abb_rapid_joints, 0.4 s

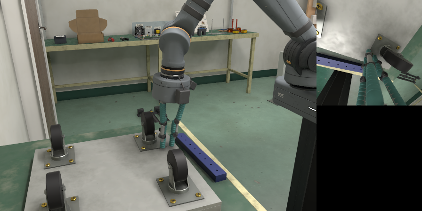R joints -36 56 33 114 -9 32 -98, 533 -37 826, 9 -4 -100, 94 -33 9, 20. Torso joints 696. Base. Camera 754 651 1215, -26 -90 -36, -96 29 -2
MoveAbsJ [-35.7,56.0,32.6,114.4,-8.6,32.0,-98.5], vmax, fine, tool0;
g_MoveTo 19.5;
Set_torso [695.9];
Set_base [0.0,0.0,0.0];

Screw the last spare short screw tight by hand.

MoveAbsJ [-32.1,54.7,32.3,115.2,-1.9,32.6,-136.6], vmax, fine, tool0;
g_MoveTo 19.0;
Set_base [0.0,-0.1,0.0];
